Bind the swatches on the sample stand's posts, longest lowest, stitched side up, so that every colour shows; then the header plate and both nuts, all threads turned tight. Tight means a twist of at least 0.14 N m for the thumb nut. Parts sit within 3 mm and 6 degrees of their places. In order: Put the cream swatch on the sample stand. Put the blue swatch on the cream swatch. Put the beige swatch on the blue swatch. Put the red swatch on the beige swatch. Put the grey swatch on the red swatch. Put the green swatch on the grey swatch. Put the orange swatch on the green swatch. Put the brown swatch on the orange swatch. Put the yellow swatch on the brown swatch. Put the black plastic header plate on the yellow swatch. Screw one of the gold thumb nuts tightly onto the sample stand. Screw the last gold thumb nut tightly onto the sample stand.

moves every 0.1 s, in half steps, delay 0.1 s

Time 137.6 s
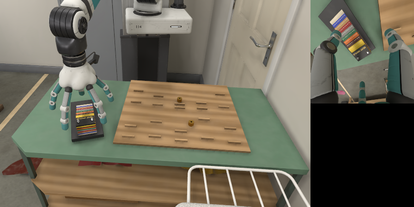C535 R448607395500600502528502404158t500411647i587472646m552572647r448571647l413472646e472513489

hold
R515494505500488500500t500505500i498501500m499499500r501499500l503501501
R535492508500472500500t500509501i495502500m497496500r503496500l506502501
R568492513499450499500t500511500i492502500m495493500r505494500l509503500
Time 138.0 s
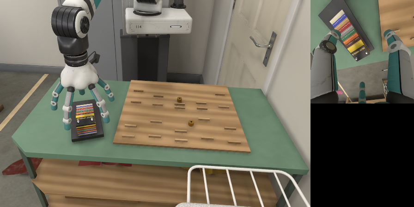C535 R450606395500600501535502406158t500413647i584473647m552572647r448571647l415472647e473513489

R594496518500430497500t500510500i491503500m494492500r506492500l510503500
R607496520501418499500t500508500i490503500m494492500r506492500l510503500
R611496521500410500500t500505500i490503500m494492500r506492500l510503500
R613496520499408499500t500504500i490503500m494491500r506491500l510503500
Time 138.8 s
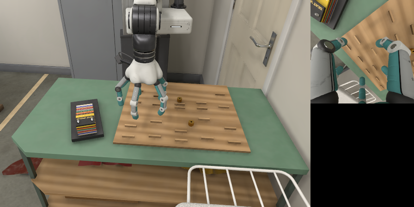C535 R496605402500600501600500506114t500432647i560480647m537551647r463551647l440481647e493500494

R611500521500406500500t500508500i489504500m493491500r507491500l511503500
R607510520500406497500t500508500i489503500m493491500r507491500l511503500
R600518518500410497500t500508500i489503500m493491500r507491500l511504500
R580526515499418499500t500509500i489503500m493490500r507491500l511504500
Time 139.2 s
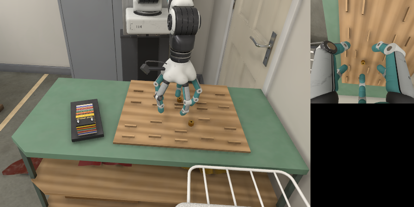C535 R521607406500600501571500571089t500442647i547485647m529540647r471540647l453485647e504499496

R561528511499428499500t500510500i489504500m493490500r507490500l511504500
R537522509500448500500t500510500i489504500m493490500r507490500l511504500
R521512505500468500500t500511500i489504500m494491500l511503500
R508504503499486499500t500511499i494502499m497495499r504495499l506502499
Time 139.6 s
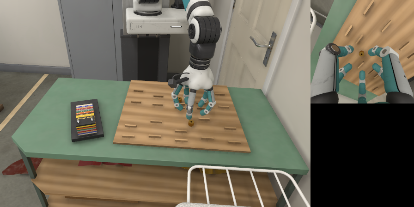C535 R533613408499600500530500595062t500454647i534489647m521529647r479529647l466489647e511502495

R500502503500496497500t500511499i495501499m497496499r503496499l504501499
R497498503t500511500i498501500
Rt500501500i496502499m497496499r503496499l505501499
Rt500503498i491503497m495493497r506492497l509503497
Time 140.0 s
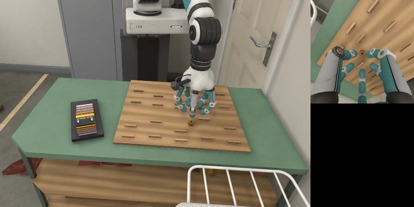C535 R534613408500600500526500597045t500468647i528491647m517524646r482524646l471491646e511502495

Rt500502500i500499500m500501500r500500501l500500501
R496498501t500502500i499500500m500500501r500499500l499500500
Rt500504499i497501498m498497499r502497498l503501498
Rt500500501i503499501m502502501r498503501l498499501
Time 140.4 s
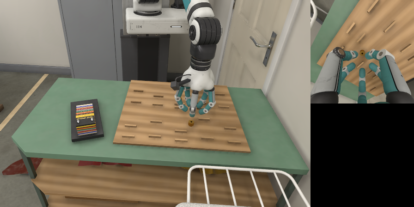C535 R534613408500600500526500597040t500469646i525492646m516522646r485521646l474492646e511502495

R497498503t500501501
Rr497504502
hold
R499508501t500503500i497501500m498498500r502497500l503501500
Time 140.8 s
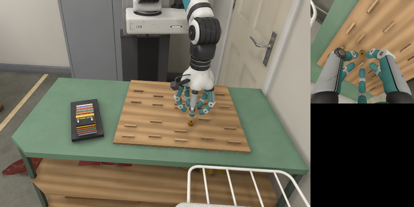C535 R534613408500600500526500597042t500470647i527491646m517523646r483523647l473491647e511502495

R499524501t500505500i496502500m497496500r503496500l504502500
R499542501t500505500i496502500
R499554501t500503499i496501499m498497499r503496498l505502498
R497552503t500501500i499500500m500499500r501499500l501500500
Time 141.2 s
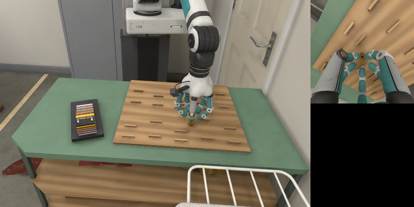C535 R534621408500600500526500597033t500475647i524492646m515520646r485520647l476493647e511505493

R497536503i499500500m500499500
R497520503m500500501
hold
hold
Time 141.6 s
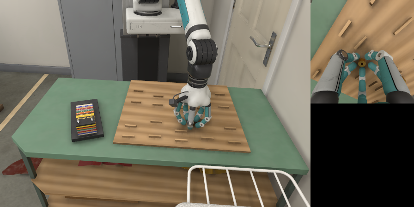C535 R534628408500600500526500597032t500476647i523493646m515519647r486519647l477493647e512509491

hold
Rt500504500i497501500m497497500r502497500l504501500
Rt500505500i496501501m496495500r503496500l505502500
Rt500505500r503495500l505502500
R499498501t500505500i495502500m496495500r503495500l505502500
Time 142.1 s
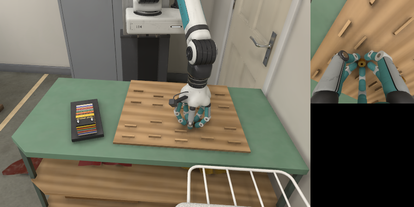C535 R534628408500600500526500597027t500479647i521493647m513517647r487517647l480493647e512509491

Rt500505500i494502500m496495500r503495500l506502500
Rt500505500i494502500m496495500r504495500l506502500
Rt500500499i494502499m499498499r501499499l502500499
Rt500503498i496501497m497495497r503496497l504501497
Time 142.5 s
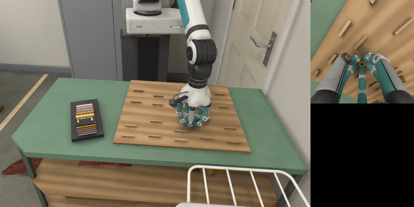C535 R534628408500600500526500597017t500483648i516495648m509513648r490513648l484495648e512509491

Rt500507497i492503495m494492495r506492495l509503495
Rt500510496i489504493m492489493r508489493l513504493
R499488501t500508496i491503495m493491494r506491494l511504494
R499470501t500507496r506492495l510503495
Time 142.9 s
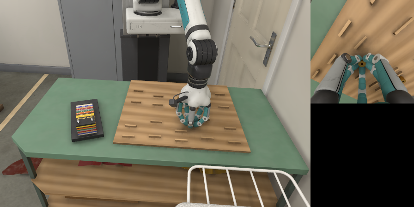C535 R534628408500600500526500597015t500484647i515495647m509512648r491512647l485495647e512510491

R489442500500502500500
R470412498500504500500
R442408494500506500500
R414426488500510500500
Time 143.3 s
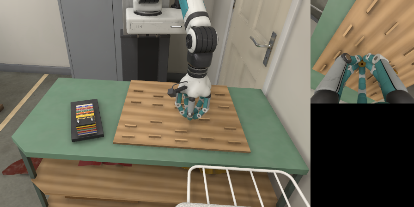C535 R531616408500600500527500596015t500484647i515495647m509512647r491512647l485495647e510503494

R393452483500510500500t500508496i490503494m492490493r507491494l511504494
R382478483500510500500i489503494r507490494
R379494483500508500500
R379498483501504501500
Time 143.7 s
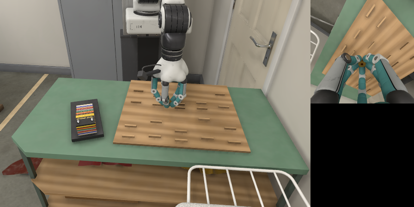C535 R509605404500600500535500594015t500484647i514495647m509512647r491512647l485495647e499498496

R379498483501502501500
R377498484500502500500
R377500484499504501500
R380504484499504501500
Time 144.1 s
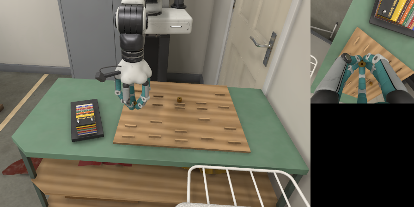C535 R482605401501600500537499593015t500484647i514495647m509512647r490512647l485495647e488501494

R391508485499504501500t500509495m492490493r508490493l512505493
R410512486499504501500
R435512493500504500500i489502494
R460510496
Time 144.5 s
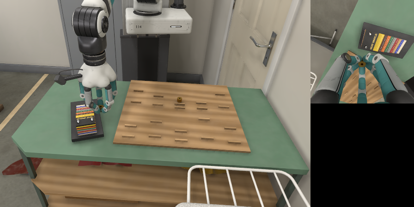C535 R458607397500600500540500592015t500484647i514495647m509512647r491512647l485496647e477508491

R479504498
hold
hold
R501498501
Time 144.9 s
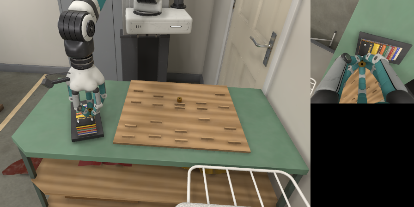C535 R452609396501600500541500591015t500484647i514495647m509512647r491512647l485496647e474511490

Ri489503494m491490493l512503494
R500504503
R500512503
R500516503
